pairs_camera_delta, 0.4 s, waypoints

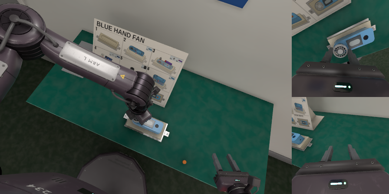R 300 240 635, 0 -54 84, 100 6 5, 49. L -36 83 698, -6 38 92, 61 75 -27, 48. Base. Camera 776, 6 -38 -92

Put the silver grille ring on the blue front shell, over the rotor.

R: position x=+0 y=+0 z=+0 | L: position x=-1 y=+1 z=+3 grip=-3 | base forward=+0 left=+0 turn_left=+0.0
